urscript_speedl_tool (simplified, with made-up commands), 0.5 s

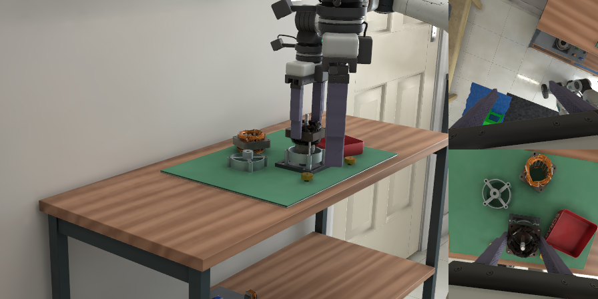R 200 448 1700, 0 100 0, 63 0 78, 75. L 165 299 1054, 0 100 0, 13 0 99, 128. Base. Camera 1343, 0 28 96, 100 -2 0

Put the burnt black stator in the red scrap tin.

right: speedl(in_tool([0.001, 0.000, -0.137, 0.00, 0.00, 0.00]), a=5)
right: rq_move(126)
left: speedl(in_tool([0.000, 0.000, 0.000, 0.00, 0.00, 0.00]), a=5)
left: rq_move(0)
set_base([0.000, 0.000, 0.000])
